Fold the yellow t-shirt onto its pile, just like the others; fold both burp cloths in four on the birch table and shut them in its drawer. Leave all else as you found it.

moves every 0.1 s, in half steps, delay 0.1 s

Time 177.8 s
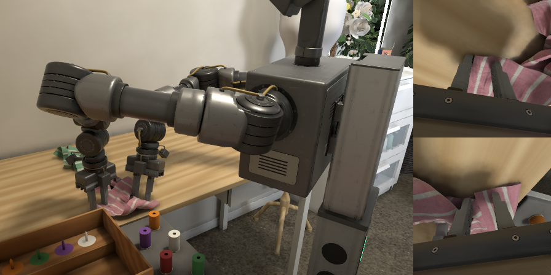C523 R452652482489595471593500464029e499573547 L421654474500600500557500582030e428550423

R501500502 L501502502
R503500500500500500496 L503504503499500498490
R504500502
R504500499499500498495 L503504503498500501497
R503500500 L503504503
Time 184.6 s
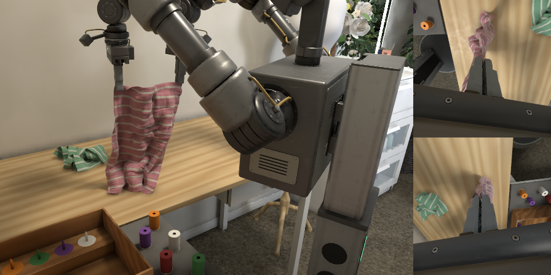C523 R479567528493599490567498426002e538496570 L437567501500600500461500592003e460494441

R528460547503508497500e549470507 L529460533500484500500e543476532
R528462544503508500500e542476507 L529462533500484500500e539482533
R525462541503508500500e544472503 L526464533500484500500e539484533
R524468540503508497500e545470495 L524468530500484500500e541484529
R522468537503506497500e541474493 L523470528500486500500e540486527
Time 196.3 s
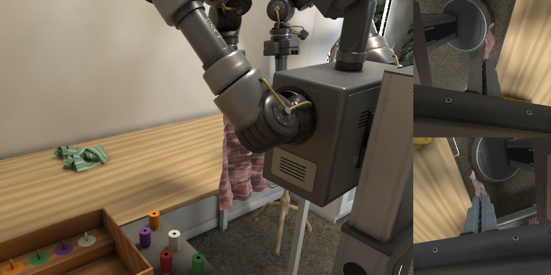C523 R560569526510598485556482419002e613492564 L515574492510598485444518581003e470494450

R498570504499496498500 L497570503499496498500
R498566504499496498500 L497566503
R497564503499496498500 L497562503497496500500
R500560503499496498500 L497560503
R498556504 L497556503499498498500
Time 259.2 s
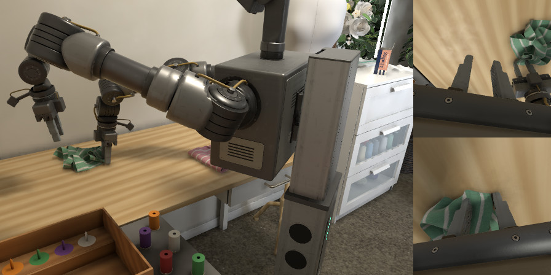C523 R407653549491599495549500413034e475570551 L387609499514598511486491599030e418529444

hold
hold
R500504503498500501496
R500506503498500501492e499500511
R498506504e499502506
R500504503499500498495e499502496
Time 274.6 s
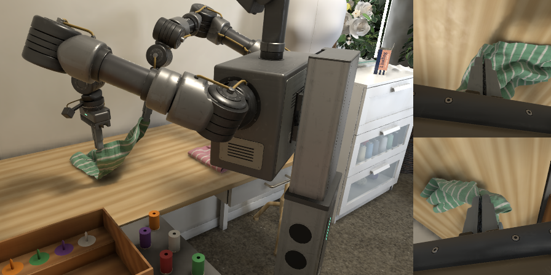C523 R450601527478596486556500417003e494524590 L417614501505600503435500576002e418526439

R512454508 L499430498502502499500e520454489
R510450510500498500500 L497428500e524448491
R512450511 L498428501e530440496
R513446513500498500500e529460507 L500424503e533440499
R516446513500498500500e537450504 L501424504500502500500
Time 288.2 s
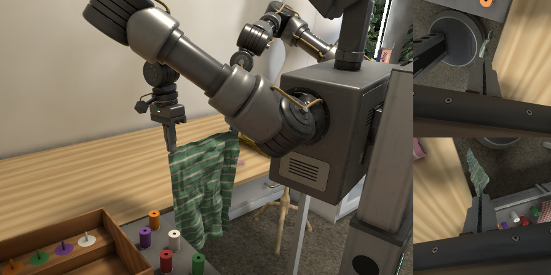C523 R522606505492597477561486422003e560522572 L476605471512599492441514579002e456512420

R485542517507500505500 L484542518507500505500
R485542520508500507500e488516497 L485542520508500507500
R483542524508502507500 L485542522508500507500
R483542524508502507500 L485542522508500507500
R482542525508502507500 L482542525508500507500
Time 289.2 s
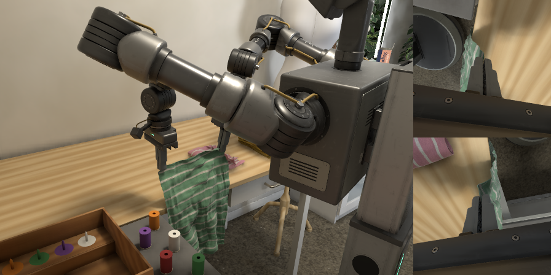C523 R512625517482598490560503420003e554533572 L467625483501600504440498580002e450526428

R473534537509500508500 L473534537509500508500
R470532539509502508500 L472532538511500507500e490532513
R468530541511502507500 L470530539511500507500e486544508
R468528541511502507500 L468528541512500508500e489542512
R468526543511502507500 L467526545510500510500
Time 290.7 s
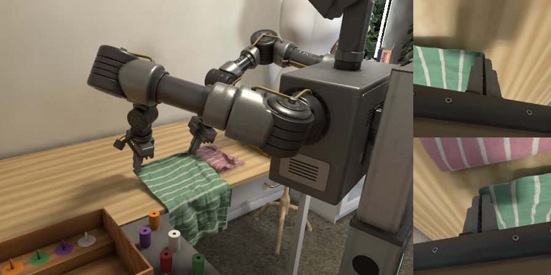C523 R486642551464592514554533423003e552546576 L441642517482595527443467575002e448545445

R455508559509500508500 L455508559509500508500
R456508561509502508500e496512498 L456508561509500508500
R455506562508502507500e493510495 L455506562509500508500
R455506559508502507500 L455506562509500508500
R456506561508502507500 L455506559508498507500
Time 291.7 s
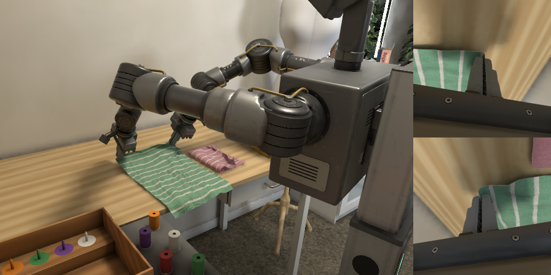C523 R465645579455586526549548427003e549555573 L420645544472588538447452570002e455558463

R464504552507502505500 L464504552508500507500
R465504549507502505500 L465504549507500505500
R467502545507502505500 L464504544507500505500
R467502542507500505500 L465502543
R473502540505500503500 L472502538504498505500
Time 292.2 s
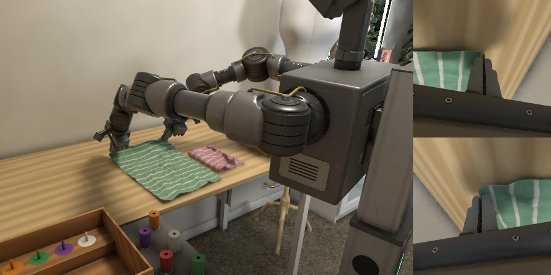C523 R456646590452583530547553429003e546562570 L411646556469585543449447568002e464567475

R483500527e492526491 L484500525
hold
L498498501501500502500
hold
hold
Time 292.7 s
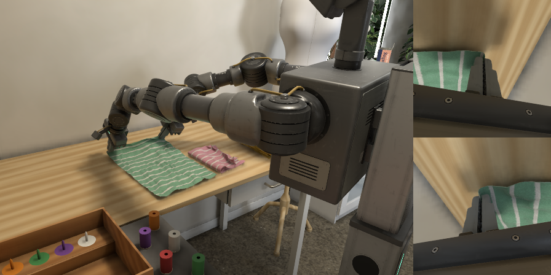C523 R454646594452582531546554430003e545565569 L409646559467584543449446567002e468571480

hold
hold
R503494497 L500492497
R503488495 L503486495
R504482492 L504478492
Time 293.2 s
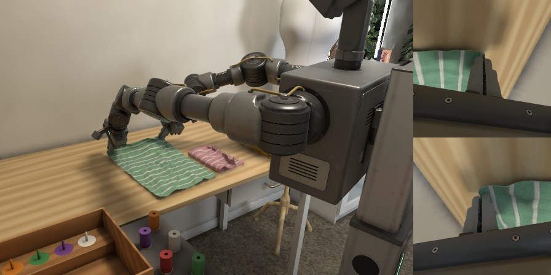C523 R454645593452582531546554430003e545564569 L409645559467584543449446567002e467569479

R505478491 L508476491
R507474489 L508472488
R510474487 L513470487
R512472486502500499500 L513466484
R514468486 L515464483502500499500
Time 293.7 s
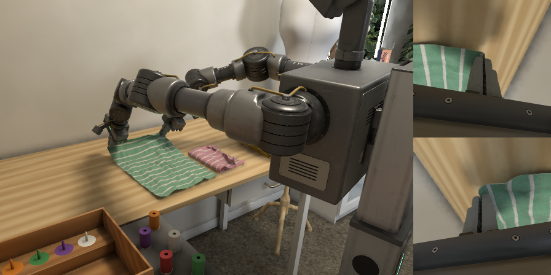C523 R456639591452582532546554430003e547559572 L411638556467584543449445567002e462561473

R516466482500498497500 L517462479
R517464479 L520460477
R518464475 L523458474499498498500
R520464474502500499500 L525460470
R523464471e511458504 L526460469
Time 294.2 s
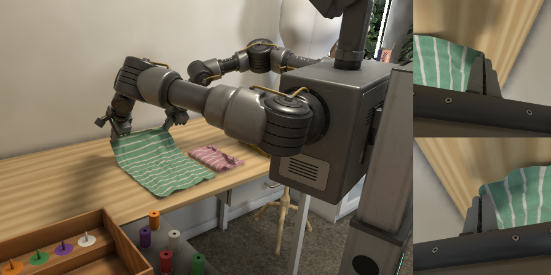C523 R461631586453582532547554431003e550551574 L416629550467584543448446566002e456551464

R525464467e511460504 L528462465e482456455
R528466465500500497500 L532462459e484456454
R530468461 L535464457502498499500e483460450
R534472460 L539466456
R536474458502498499500 L539472453
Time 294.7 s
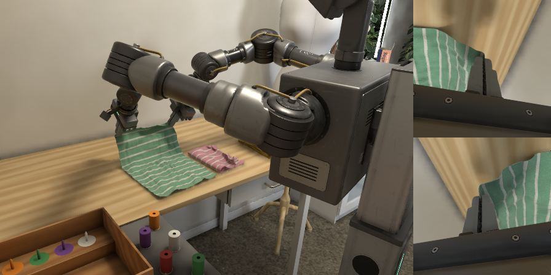C523 R467623577453582532548554431003e553543575 L424620541467584543447445565002e452542453

R535480454 L541478449499500498500
R537484453 L543482448
R538490452500500497500 L543488448
R538494452 L544494447e491482456
R540500450502500496500 L546500445499498498500e493484462
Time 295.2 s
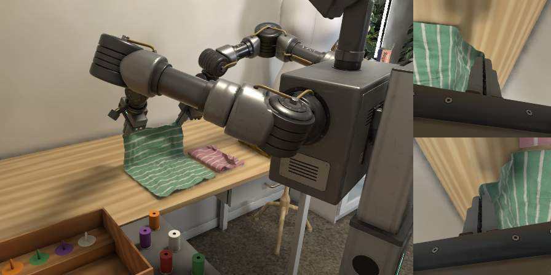C523 R476620566454583533549554432003e554538576 L434616529467584543447446565002e449537441

R541508449 L545506444e493488462
R540514450e490490485 L543514445e491498466
R538518452500498497500 L543520448e492502471
R537522453 L542526451502498499500e492506473
R535526457 L541530452
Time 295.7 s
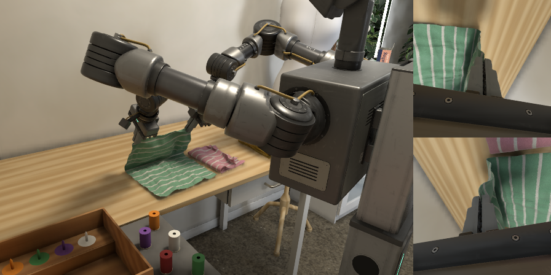C523 R486623555455583533551554433003e552537572 L444620516467584543446446565002e447536434

R535532457500500497500 L539534453
R532534459e477502472 L536538456499500498500
R530538463e475496466 L532540459
R527538466502500499500e475504469 L530542461
R526538469e476516473 L529542466500498500500
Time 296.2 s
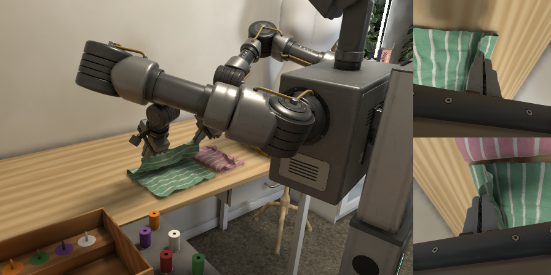C523 R493631545456583534551554433003e547538566 L453629506468585543445447564002e445541430

R525540470500498497500 L527544470
R521540475 L524544473
R518538478 L521542475
R515536480502500499500 L518540478500500497500
R513534482 L515538480
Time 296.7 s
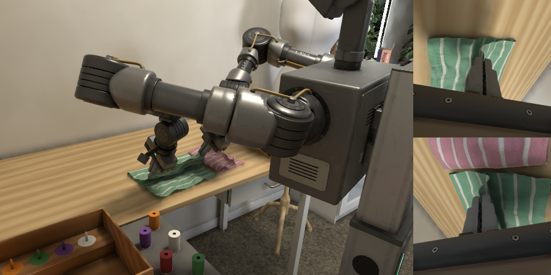C523 R498640539457584534553554434003e542544561 L459639499468585542444447564002e444548430

R513532484502500499500 L512536483
R511530488 L512534486500498500500
R510526490 L511528488
R508522491 L510526490e499516506
R507520492 L507522492
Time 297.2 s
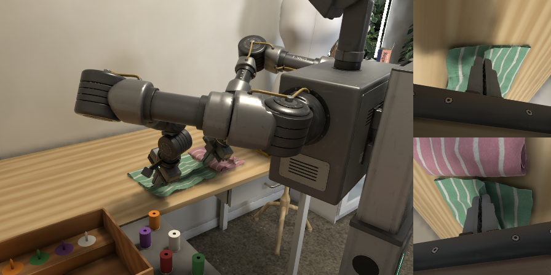C523 R500647536457584534553554435003e539550558 L461647496468585542443447563002e443555430

R505516493502500499500 L505518493
L505510496
R502504499 L502504499
hold
hold
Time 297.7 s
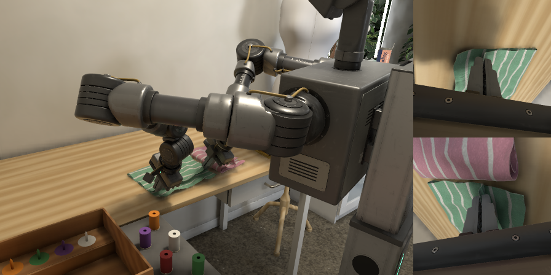C523 R501649536458584535553554435003e538552557 L462649495468585542443447563002e443557430

hold
R500500497 L505500496
R502500493 L509500492
R504500489 L514500489
R506500488 L516500487
R504500489 L517500489
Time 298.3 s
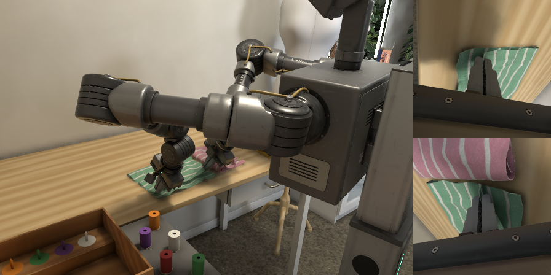C523 R502650534457584535553554435003e538552556 L464649494468585542444447563002e443557431

R505500491500500500506 L515502490500500500510
R504500492 L511500491500500500507
R505500493500500500512 L508500491500500500513
R505500493e498492494 L507500492
R507500492500500500508 L505500493500500500513
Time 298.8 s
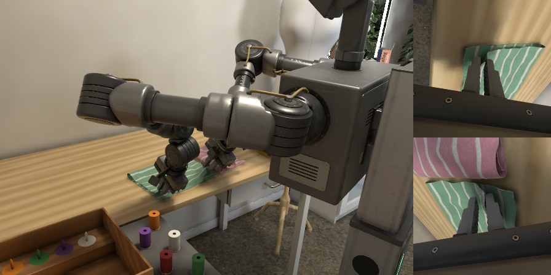C523 R503650532458584535553554435015e537552554 L467649491468585542443447563015e443557432

R507500492 L505500493
R507500492500500500507 L505500493500500500507
R505500493 L505500493
R505498493 L505500493
R505496493499498498500 L505496493497502500500
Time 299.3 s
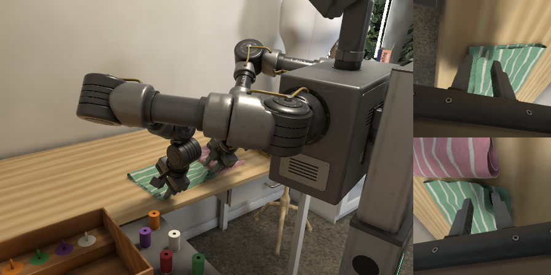C523 R504650531457584535553554435030e536552552 L468649490468585542443447563030e443557432

R507490492496496495500 L507490492494504499500
R508484491497494493500 L507482492493508498500
R511476491497492490500 L507476492490510498500
R511468491497490490500e512454508 L501470492489512499500
R512460493496488488500e516436507 L498462494486512498500
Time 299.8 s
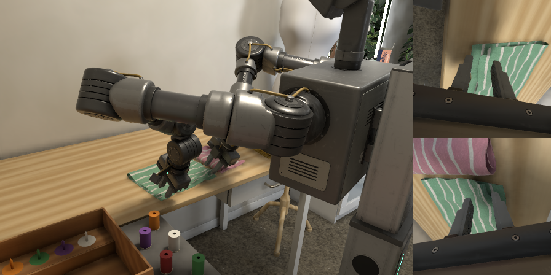C523 R506646529460586531559550436030e537547554 L469646488471587539446451569030e444551432

R517454496494488487500e523432512 L489454496485514497500
R524448501493488485500e531438526 L480446501483514495500
R530446509493486485500 L465444505483516495500
R537442514493486485500 L452442508485516497500
R546446522494486487500 L439444510485516497500e507456461
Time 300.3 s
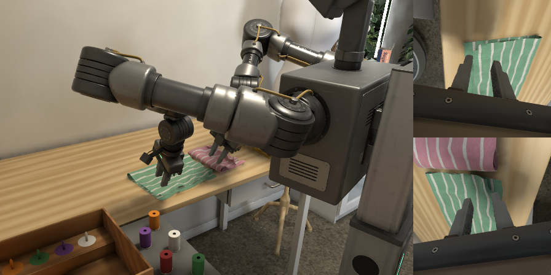C523 R511635529468592523570540441030e545532560 L464634488478593531454462580030e445539424

R552448527494488487500 L429448511485514497500e508458468
R556456532496490488500 L423456513488512497500
R556464532496492488500 L422464511489510499500
R550474527497492490500 L429472511492508499500
R542480523498494491500 L441478509493506498500
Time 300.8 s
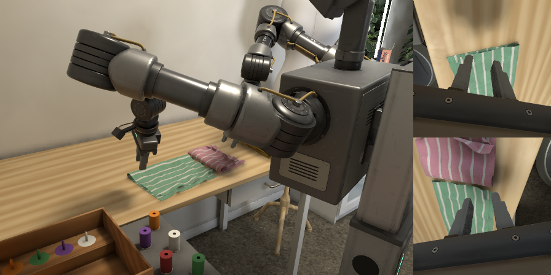C523 R524624536475595517579530447030e559523572 L447624490483596523462473589030e446533419

R524490514 L465488505
L486496501498502501500
R503500500 L497500500
R500500500500500500500
hold
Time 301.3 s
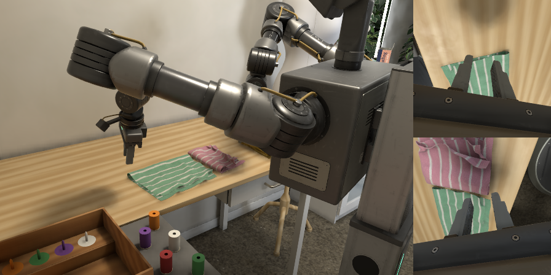C523 R528622538478596516581527448030e562522575 L441621491484596521465475590030e447532420

L503500503 B500500501
R499500498 L504500505 B501500503
R496500495500498500500 L507500505500502500500 B502500507
R492500493 L507500505 B503500511
R488500492500496500500 L509500508500502500500 B504500515
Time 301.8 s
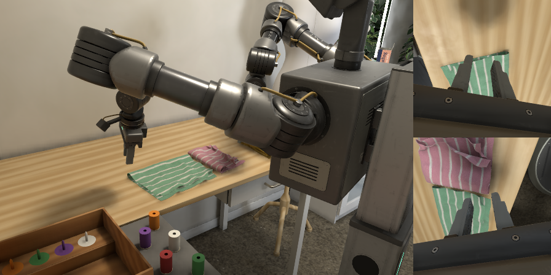C523 R526622537477596515582527449030e558522574 L441621490484596521464475590030e447532419

R490498490500496500500 L513500513500504500500 B505500517
R491498492500496500500 L516500520500506500500 B505500520
R492500493 L518500526500506500500 B505500521
R493500495500498500500 L519498531500506500500 B506500522
R496500495 L522498534500508500500 B506500523
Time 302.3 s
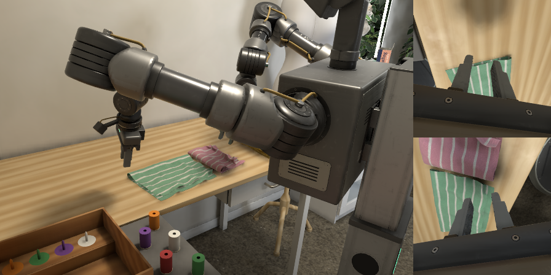C523 R516622532476596513586527457030e547522572 L440622486483596520461475589030e447532415

R497500497 L523500538500510500500e506492539 B506500523
L521502539500510500500 B506500521
R503500500 L523500541500510500500 B505500520
R504500505 L520500541500508500500 B504500518
R504500505 L517498537500508500500 B504500515
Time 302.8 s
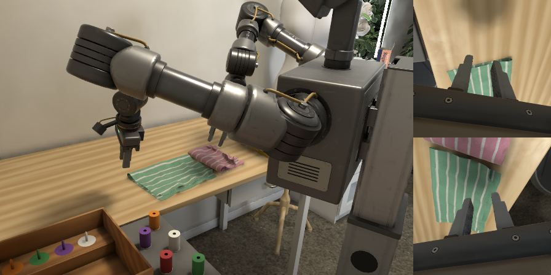C523 R508622527475596511589527465030e535522569 L440622485483597520461475589030e449531415

R505498506500502500500 L515498534500508500500 B504500512
R506500508 L512500531 B503500509
R508500509500504500500 L510500525500506500500 B501500505
R510500510e507492505 L508498522
R510498510500504500500 L507498518500504500500
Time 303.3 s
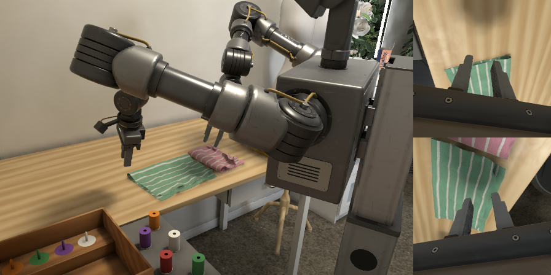C523 R505622527475596511590527466030e532522570 L440622488484597520463475589030e450531418

R509498508 L506500513
R505500506500502500500 L501500507500502500500
hold
hold
hold
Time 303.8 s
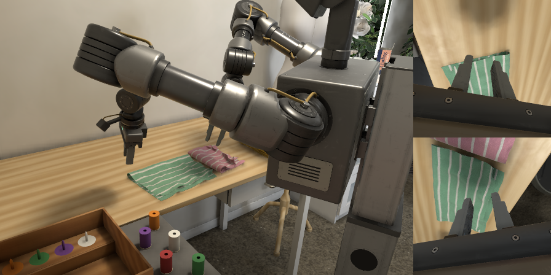C523 R507622529475596511589527465030e533521571 L441621491484597520465475590030e450531420

R494500492502492499500 L499500506497508500500
R485502484505484496500 L499502511494516502500
R477504478506480495500 L498504517493522501500
R473504476507480497500 L498504520493524501500
R469504471507478497500 L498504522493524501500
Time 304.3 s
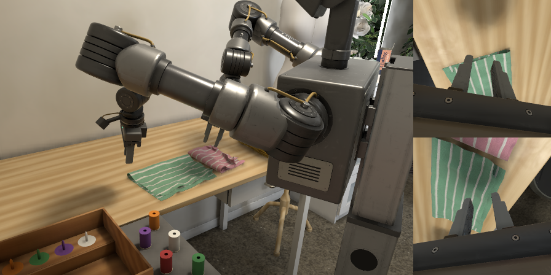C523 R504622526476596512593526474030e530522566 L441622493486597519474478594030e450531424

R467504468507478497500 L499506524491526502500
R465506466506478495500 L498508527491526502500
R463508463506476495500 L498510530493526501500
R459512461506476495500 L498510530493526501500
R457514463506476495500 L497512528493526501500
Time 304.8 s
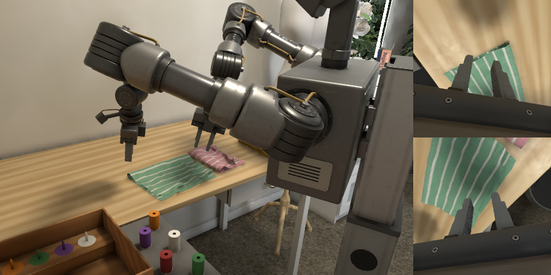C523 R496624518478597513597523494030e524524557 L440624499489598515495484599030e452532433

R457514463507476497500 L497514531493526501500
R456516464507474497500e477510449 L498516532493526501500
R456518464506474495500 L499518534493528501500
R457520465506474495500 L501522533493528501500
R458522467506476495500 L499524531494528499500
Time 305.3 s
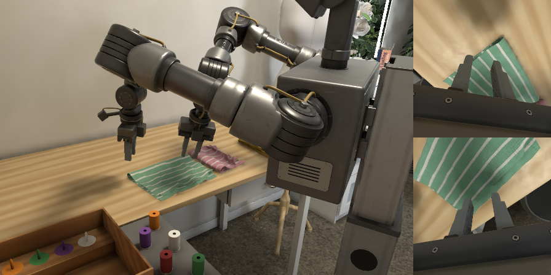C523 R485628509479597514597519515030e518528546 L440627507491599511517491598030e455534444

R459526468506476495500 L499524531494528499500
R459526471506476495500 L500524528494528499500
R460526473506474495500 L503526529494528499500
R463526476506474495500 L501528527494528499500
R465528479507476497500 L500528526494528499500
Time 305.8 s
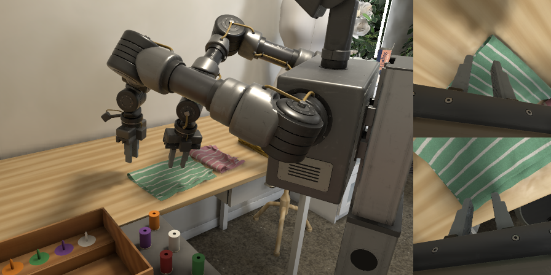C523 R475634502481597515592513536030e514534535 L439634514494600508540495592030e459539455

R468528482506476495500 L500528523493526498500
R472526484506478495500e487536474 L502526522494524499500
R481516489503484497500e491528489 L501518514497516500500
R493508495e496518498 Le511492514
Le513476510
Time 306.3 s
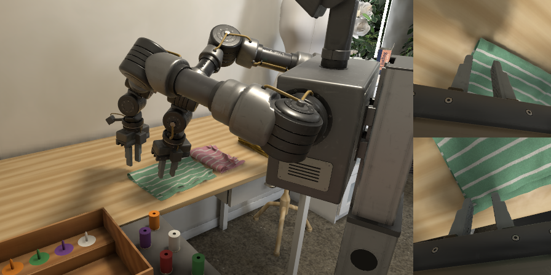C523 R469639498482597516585507551030e512540529 L440639519497600504556498583030e463542462

R502500499500500500503 L502498499500500500503e517470512
R495506497502494499500e496514495 L503504503499508498500e514492517
R485516494505486496500e493530488 L502516509496516498500
R480524491506480495500e492536483 L501524514496524498500
R480524491506478495500e494528479 L500524516496524498500
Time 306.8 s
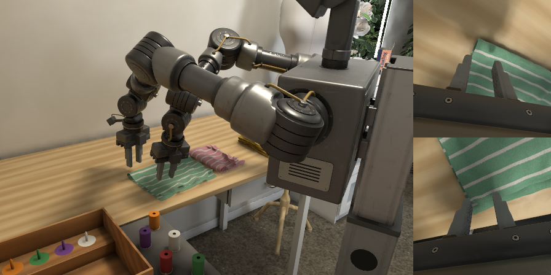C523 R467641497482597517582505556033e511545528 L440641520498600503561499579033e466541466

R484520493506478495500e495524481 L503520513495524497500
R488516494505480496500e495528491 L503514510496522498500
R492510496502486496500e496524495 L502510506499516498500
Re498514501 L500506503499508498500
hold
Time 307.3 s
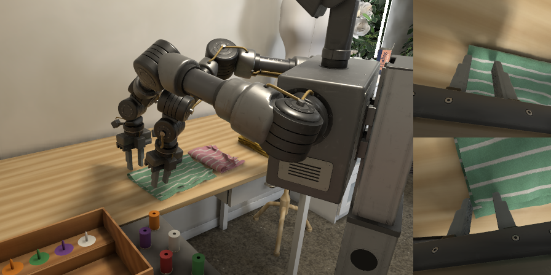C523 R464645496484597517573500568033e510550525 L440645522500600500574500567033e469545471

hold
hold
hold
R500506500 L502506499
R501512502 L502514499
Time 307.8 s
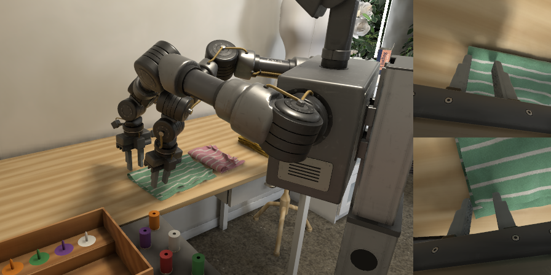C523 R464645495484597517573500569033e510550525 L440645522500600500574500567033e469546471

R501520502 L503522497
R501524502 L502524496
R503526500 L502528496e492524496
R503526500e498526501 L502528496e492526496
R501522502e498524501 L503524497e492526496
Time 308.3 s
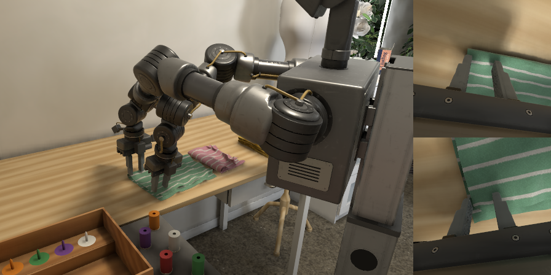C523 R464650496484597517573500568033e509554525 L440651522500600500574500567033e468550471

R501518502e501520504 L502518499500500500497e492520496
R501508502 L500510500500500500496
R503504500500500500497 L502506499500500500509
hold
hold
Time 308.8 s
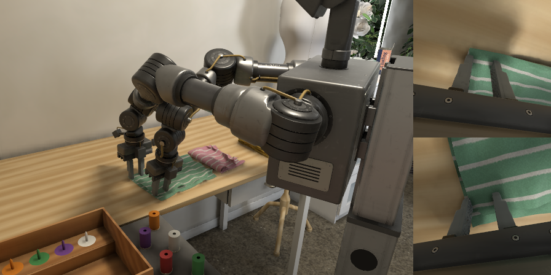C523 R465653496483597517573500569030e509557526 L441654521500600500574500567029e467553471

hold
R500504500
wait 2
R501506502500500500497 L500504500500500500496
R503506503500500500492 L501504502500500500490
R504506505 L503504503
R504506505500500500496 L507504505500500500497
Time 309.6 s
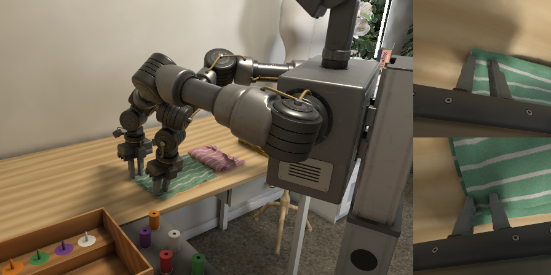C523 R465653496483597517573500569023e509557526 L441654521500600500574500567022e467553471

R504506505 L507504505
R504506505500500500495 L507504505500500500496
R505506506 L504504505
R505506506502500499495 L504504505500500497495
R505506506 L505504506
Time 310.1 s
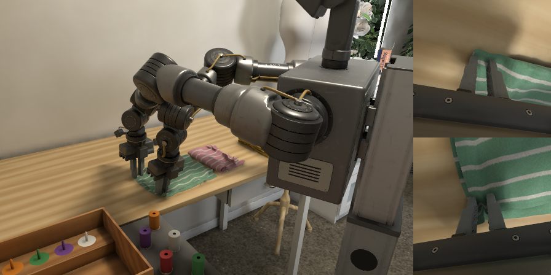C523 R466653497483597518573501569012e509557528 L442654522499600500574500567011e468553471

R507506505500500497497 L507504505500500500497
R507506505499500498500 L507504505500500500500
R507506505499500498497 L507504505500500500497
R507506505 L505504506e504498505
Le508492507
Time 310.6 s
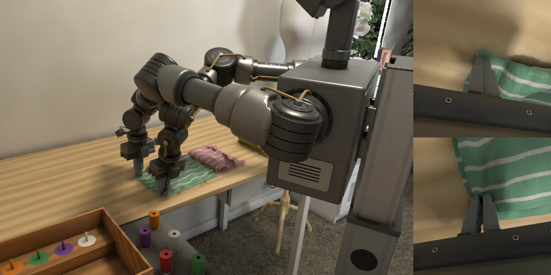C523 R467653498483597517573500568006e509556529 L443654523499600500574500568000e468553472

R505506503 L504504505
R505506506 L507504505
R504506505500500500490
R503506503
hold
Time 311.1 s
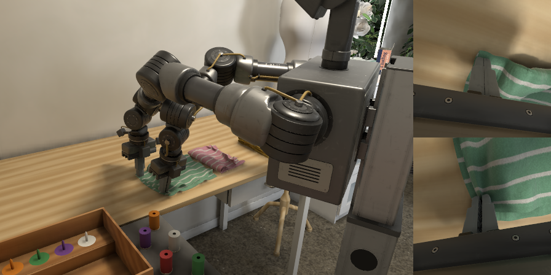C523 R467653498482597517573501568003e509556530 L444654524499600500574501568000e469552473

hold
R503500503 L503498503
R505494503 L504492505
R507486505 L504484505
R507476505e503470503 L504478505
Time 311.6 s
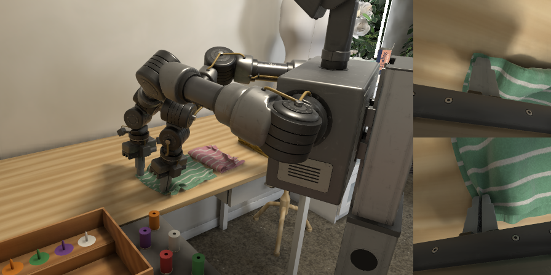C523 R468652499483597517573500568003e510555531 L444652524500600500574500567000e470551473

R507470505 L505472503
R507468505 L507470505
R507472505 L507472505
R504472505e504470502 L505472506
R504476505e504472499 L507478505e497492497
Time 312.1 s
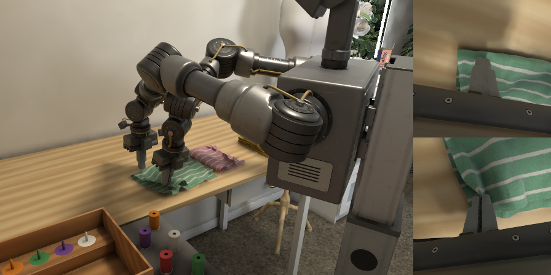C523 R469645500483597517573501568003e510548532 L445646525500600500574500568000e470546473

R505482503 L505480503e497498497
R504490502
hold
hold
hold
